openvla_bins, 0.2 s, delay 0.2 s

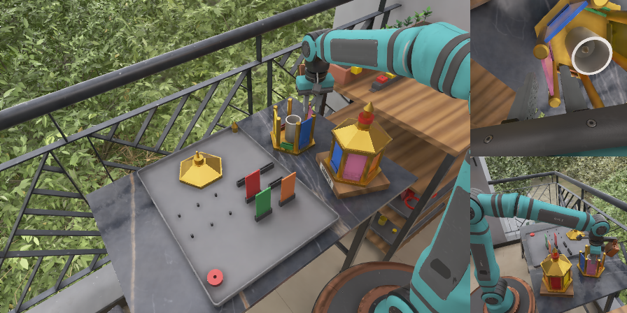R 262 -164 1018, 8 70 71, -99 11 0, 28. Camera 1479, -8 -70 -71

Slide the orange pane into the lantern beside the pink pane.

120 134 106 129 142 142 65
